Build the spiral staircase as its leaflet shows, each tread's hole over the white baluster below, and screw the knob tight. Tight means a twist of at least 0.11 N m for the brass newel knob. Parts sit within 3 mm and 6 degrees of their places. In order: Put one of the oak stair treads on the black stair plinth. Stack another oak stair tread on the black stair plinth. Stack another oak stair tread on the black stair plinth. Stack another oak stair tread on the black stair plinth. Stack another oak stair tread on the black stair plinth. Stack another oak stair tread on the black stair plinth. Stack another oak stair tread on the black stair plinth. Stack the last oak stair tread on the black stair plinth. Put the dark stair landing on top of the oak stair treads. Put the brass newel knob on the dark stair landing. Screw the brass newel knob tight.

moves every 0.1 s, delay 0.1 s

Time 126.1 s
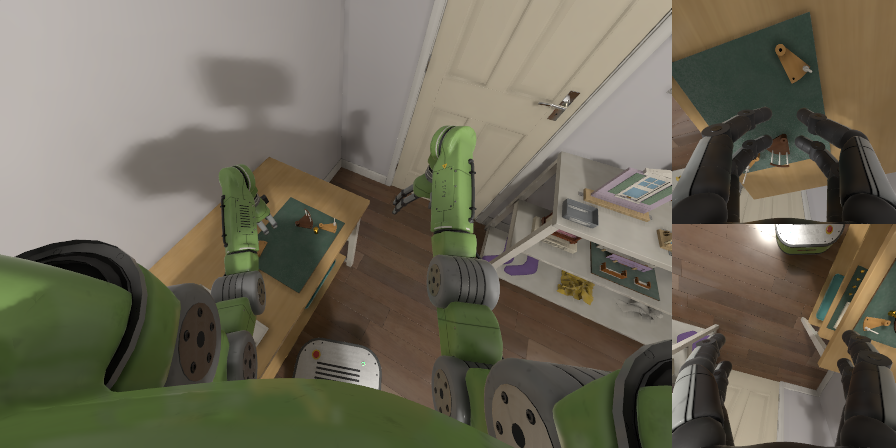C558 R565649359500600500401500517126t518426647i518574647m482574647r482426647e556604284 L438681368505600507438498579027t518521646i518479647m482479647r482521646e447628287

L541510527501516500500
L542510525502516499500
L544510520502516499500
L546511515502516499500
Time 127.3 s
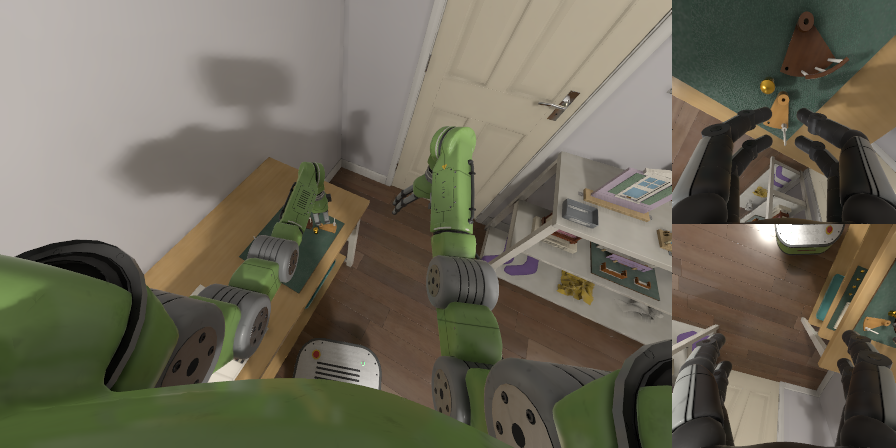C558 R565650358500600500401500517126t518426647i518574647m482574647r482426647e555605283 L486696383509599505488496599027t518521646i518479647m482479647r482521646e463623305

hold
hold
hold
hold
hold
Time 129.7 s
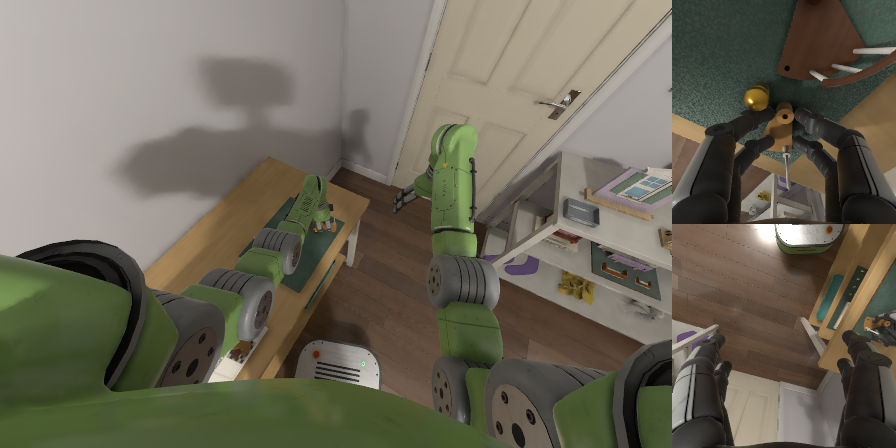C558 R565648358500600500401500517126t518426647i518574647m482574647r482426647e555604284 L487711384510599505491496600021t518519647i518482647m482481647r482519647e465623309

Lt500494500i500506500m500505500r500495500
Lt500500499i500501500m500505500r500495500
Lt500500499m500505500r500495500
Lm500505500r500495500
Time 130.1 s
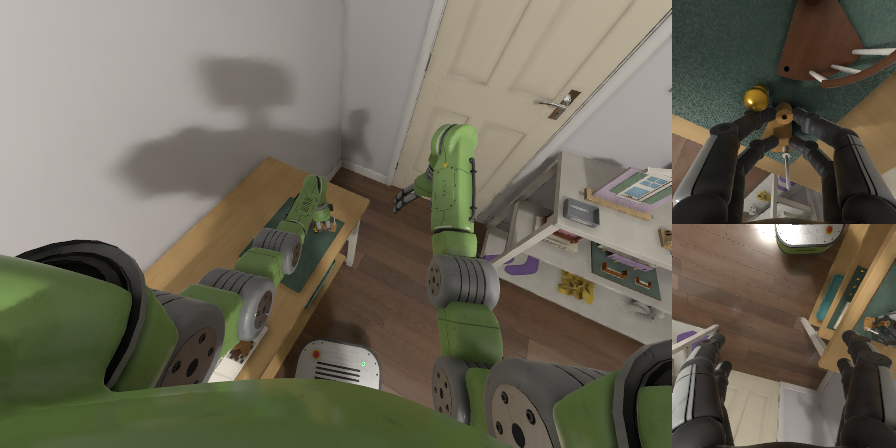C558 R565648358500600500401500517126t518426647i518574647m482574647r482426647e555604284 L487711384510599505491496600015t518516647i518484648m482488647r482512647e465623309

Lm500505500r500495500
Lm500505500r500495500
Li500504498m500502499r500499499
Lt500492497i500514495m500510495r500490495
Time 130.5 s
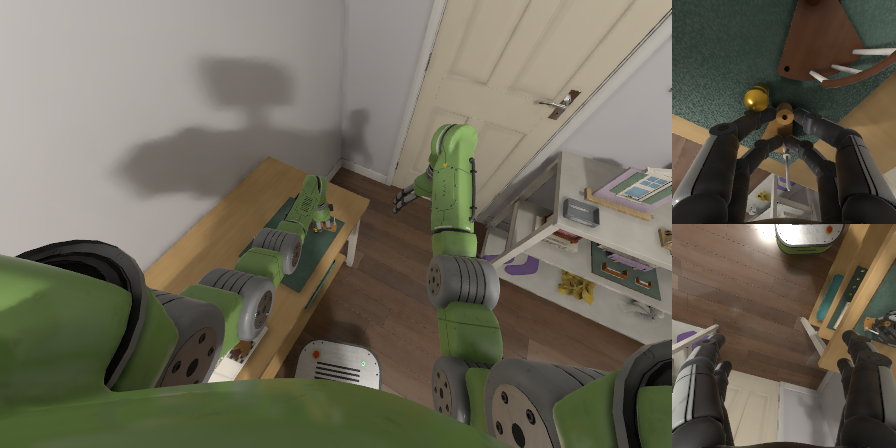C558 R565648358500600500401500517126t518426647i518574647m482574647r482426647e555604284 L487711384510599505491496600016t518516647i518484647m482493647r482508647e465623309

Lt500485493i500523489m500520488r500480488
Lt500480491i500528486m500525485r500475485
hold
hold
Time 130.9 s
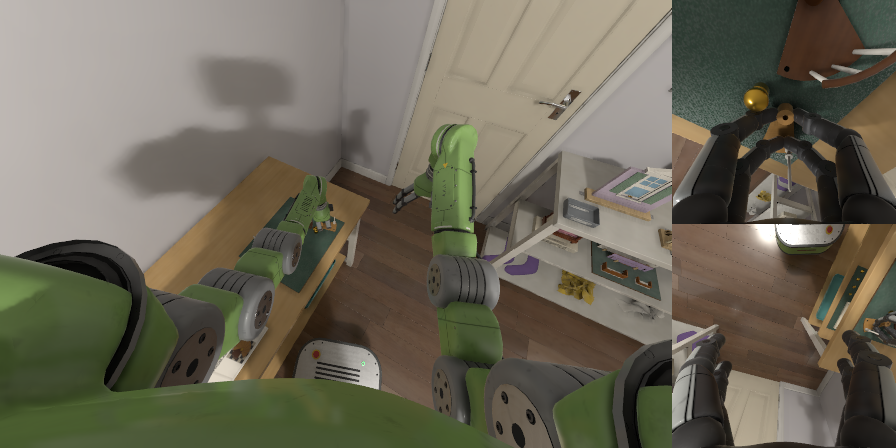C558 R565648358500600500401500517126t518426647i518574647m482574647r482426647e555604284 L487711384510599505491496600012t518515646i518487646m482495645r482506645e465623309

L500484498
L499468498
L495458496500498500500
L489455492499494500500
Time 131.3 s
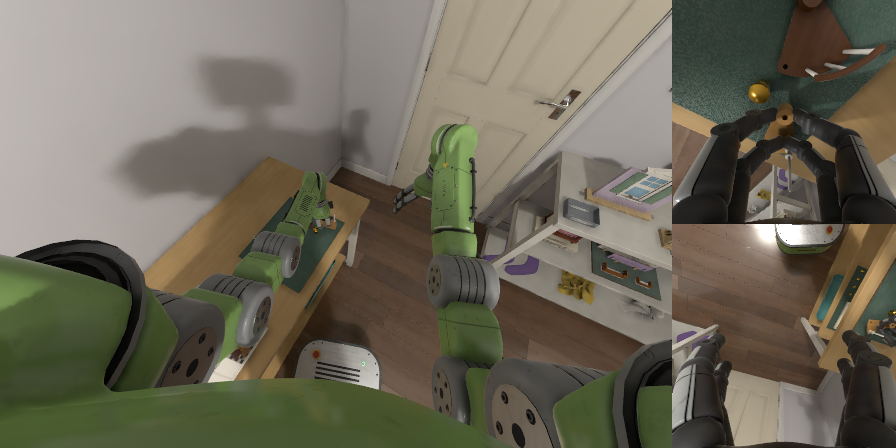C558 R565648358500600500401500517126t518426647i518574647m482574647r482426647e555604283 L487702383510599505491495599012t519514646i518487646m482495645r482506645e463624305

L477461485499489500500
L465471479498483500500
L458480475497480500500
L456484474497479500500
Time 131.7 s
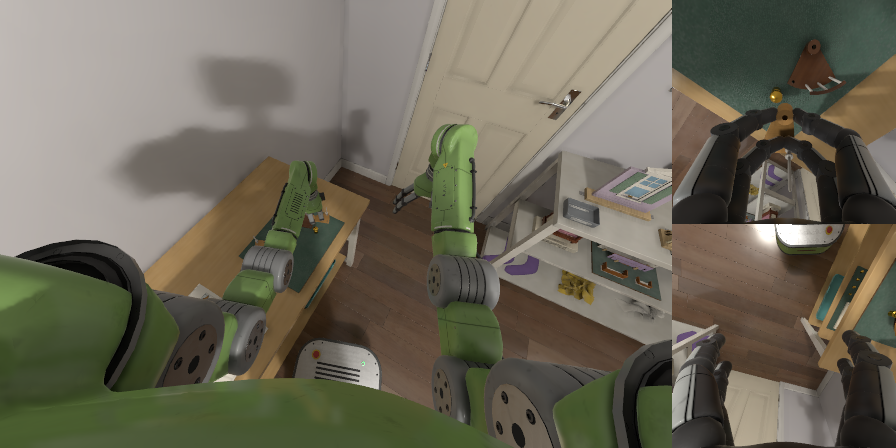C558 R565648358500600500401500517126t518426647i518574647m482574647r482426647e555604284 L475687377509599507472496596012t519514646i518487646m482495645r482506645e457627295

L455487473497479500500
L455487473497478501500
L454488473497478501500
L454489473497478501500
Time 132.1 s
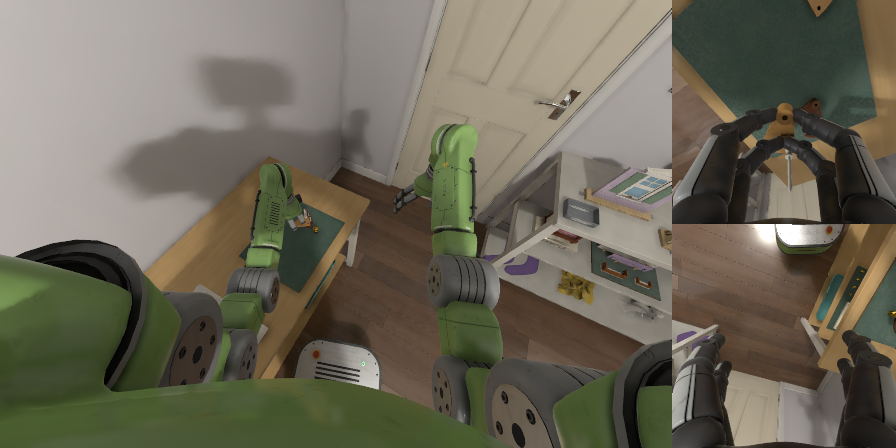C558 R565648359500600500401500517126t518426647i518574647m482574647r482426647e556604284 L456681366507600506444499582012t519514646i518487646m482495645r482506645e451629284

L454490472498478501500
L454490472498478501500
L453489472498478500500
L453489472498478500500
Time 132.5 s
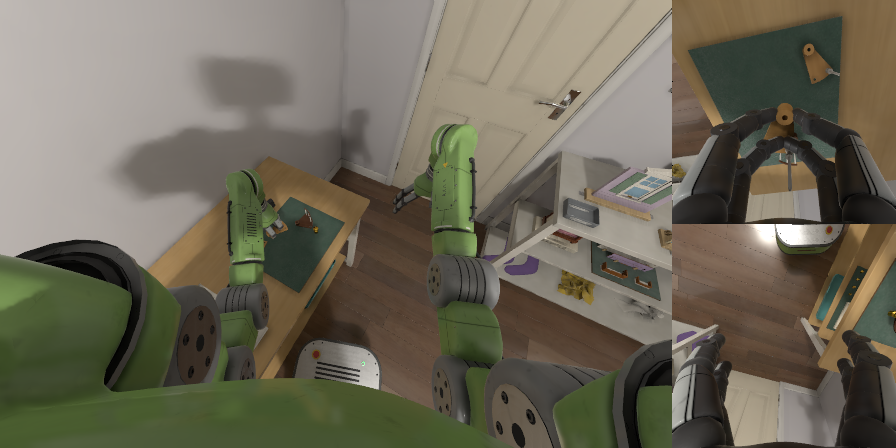C558 R565648359500600500401500517126t518426647i518574647m482574647r482426647e556604284 L437677355505600506420500560011t519514646i518487646m482495645r482506645e447630276

L452489472498478501500
L453489472498478501500
L453489471499478501500
L453489470499478501500
